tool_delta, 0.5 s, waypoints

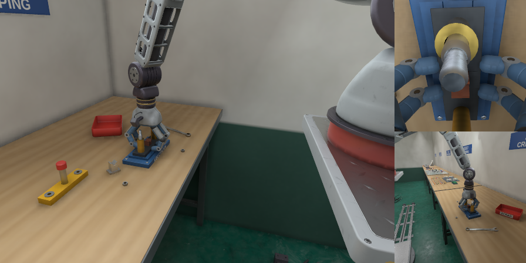R -150 397 760, 0 100 0, -97 0 25, 39, tips 18 -28 130, 18 27 129, -18 27 130, -18 -27 130. Base. Camera 416, 2 40 92, 100 -4 0

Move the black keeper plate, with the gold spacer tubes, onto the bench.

R500500421500500500484t500513495i500480490m500480490r500520490 B500500500
